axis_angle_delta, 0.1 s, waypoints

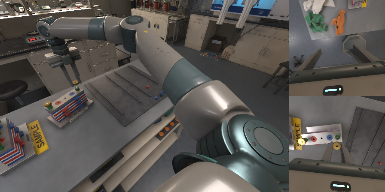R 756 -163 172, 0 0 -100, 4 -100 0, 29. L 385 379 380, -1 -1 -100, 0 -100 1, 128. Base. Head -43 42. Camera 116 -56 570, 53 -51 -68, -69 -73 0

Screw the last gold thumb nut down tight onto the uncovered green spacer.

right position: 0.2 0.0 0.0; rotation: 0.83 -0.38 -0.41 0.2; gripper: 1.5
left position: 0.0 0.0 0.0; rotation: 0.87 -0.50 -0.07 0.5
base: 0.0 0.0 0.0
head: 0.1 0.0
